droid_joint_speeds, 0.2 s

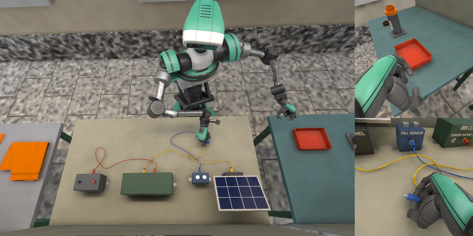R joints 89 37 -111 115 31 -87 157, 499 -106 6, 38 27 -88, 55 -83 -1, 2, tips 18 35 106, 18 60 107, 7 44 65, -10 40 58, -21 40 52. L joints 51 69 -40 111 39 -79 103, 569 372 161, 41 -23 -88, -50 -87 0, 16, tips 17 -25 106, 17 -69 108, 6 -44 74, -10 -41 66, -22 -39 60. Torso joints 266. Base. Camera 819 -400 1211, -43 12 -90, 33 94 -3

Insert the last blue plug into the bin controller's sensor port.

[0.22, 0.40, 0.29, 0.19, 0.60, -0.21, -0.02, 1.00, 0.000, -0.005, 0.005, 0.000, 0.006, 0.006, 0.000, 0.005, -0.005, 0.000, 0.000, 0.000, 0.000, 0.000, 0.000, 0.00, -0.01, 0.00, 0.00, -0.01, -0.01, 0.00, 0.83, 0.000, 0.000, 0.000, 0.000, 0.000, 0.000, 0.000, 0.000, 0.000, 0.000, 0.000, 0.000, 0.000, 0.000, 0.000, 0.002, 0.000, 0.000, 0.00]
